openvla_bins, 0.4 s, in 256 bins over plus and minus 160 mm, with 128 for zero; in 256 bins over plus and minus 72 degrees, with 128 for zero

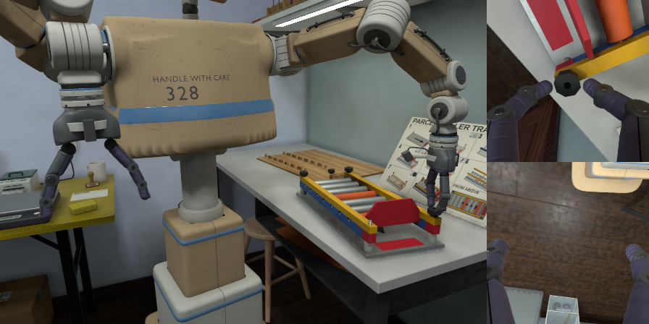R -234 62 533, 3 97 25, 87 -15 47, 126, tips 0 -74 146, 0 74 147. L 477 108 823, 2 97 24, 19 -24 95, 33, tips 0 25 146, 0 -25 147. Base. Camera 428, -3 -97 -24

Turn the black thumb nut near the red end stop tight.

128 128 128 128 128 128 255 128 128 128 128 128 128 128 133 130 128 111 124 46 128 124 128 128 132 128 128 128 128
